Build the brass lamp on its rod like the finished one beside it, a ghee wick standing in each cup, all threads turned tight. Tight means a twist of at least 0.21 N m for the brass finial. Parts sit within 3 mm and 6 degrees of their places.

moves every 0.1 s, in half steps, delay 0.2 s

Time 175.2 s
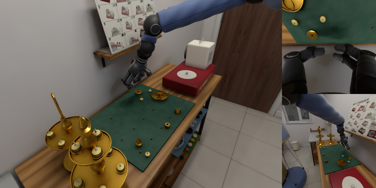C535 R485616447465591524435495424023t500477658i515523660m485522659e617501431

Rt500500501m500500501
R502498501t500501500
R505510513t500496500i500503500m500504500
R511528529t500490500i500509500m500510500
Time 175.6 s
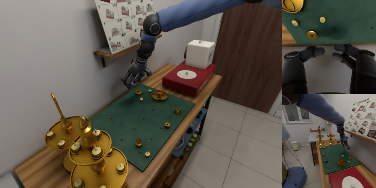C535 R485616447466591523435495424022t500477658i515522660m485521660e617501431

R517544546t500487502i500512500m500513500
R522552556t500490501i500510500
R523554559502502501500e505528503
R520546552
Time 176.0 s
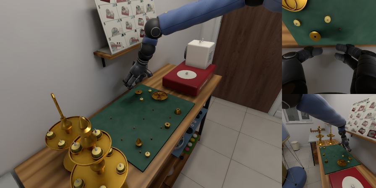C535 R488624455466591523435495424042t500467659i515531660m485531660e619507432

R514530533t500500499
R508516520
R505506511
R503504502
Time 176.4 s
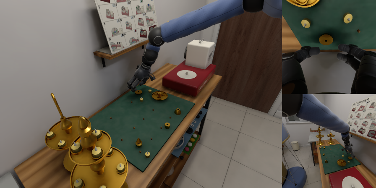C535 R491633465466591523435495424049t500463659i515534660m485535660e620510433

R501500498
hold
R501496498
hold
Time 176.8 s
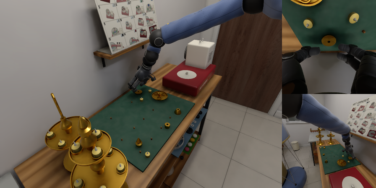C535 R492635467466591523435495424048t500464659i515535660m485535660e620511433

hold
R501508498
R503520499499500497500
R503526499
R501522498
R502518497
